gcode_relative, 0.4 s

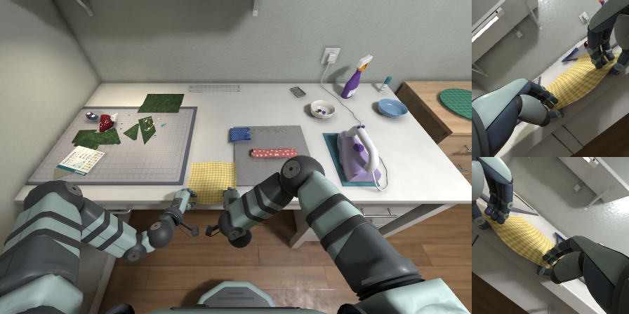R 462 40 130, 44 22 -87, 89 -1 45, 15, tips 13 25 105, 18 51 106, 4 54 106, -11 52 102. L 460 162 132, 43 -24 -87, -90 0 -44, 13, tips 13 -26 105, 18 -52 106, 3 -52 105, -11 -52 102. Base. Head 0 52. Camera 130 2 817, 61 0 -79, 0 -100 0

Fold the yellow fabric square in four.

T1 G91 G1 X-4.4 Y-0.1 Z1.9 A0.0 B0.0 C0.0 S0.0
T1 M100 (thumb) -0.4 5.6 0.1
T1 M100 (index) 0.0 -6.7 0.2
T1 M100 (middle) 0.0 -7.0 0.3
T1 M100 (ring) 0.0 -7.4 0.1
T2 G91 G1 X-4.3 Y0.1 Z1.8 A0.0 B0.0 C0.0 S0.0
T2 M100 (thumb) 0.1 -5.2 -2.0
T2 M100 (index) 0.0 4.5 -1.0
T2 M100 (middle) 0.0 3.3 -0.5
T2 M100 (ring) 0.0 6.0 0.0
